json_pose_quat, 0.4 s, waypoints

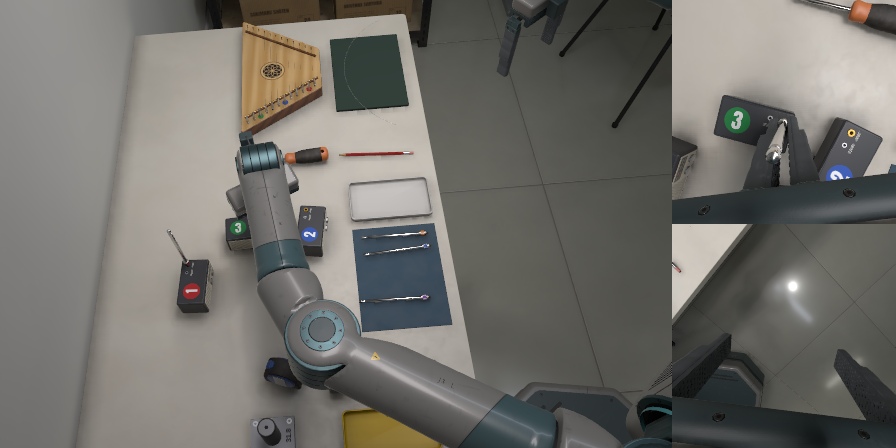R 721 -335 212, 0 0 -100, 0 -100 0, 128. L 843 284 73, 23 -4 -97, -17 -99 0, 10. Camera 228 550 1126, 41 -30 -86, -64 -77 -4
{"right": {"position": [0.721, -0.335, 0.212], "rotation": [0.000, 1.000, 0.000, -0.001], "gripper": 0.128}, "left": {"position": [0.843, 0.284, 0.073], "rotation": [0.012, 0.989, -0.085, 0.119], "gripper": 0.010}}

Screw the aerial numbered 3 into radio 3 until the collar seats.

{"right": {"position": [0.721, -0.334, 0.212]}, "left": {"position": [0.842, 0.286, 0.067], "rotation": [0.011, 0.990, -0.085, 0.115], "gripper": 0.023}}
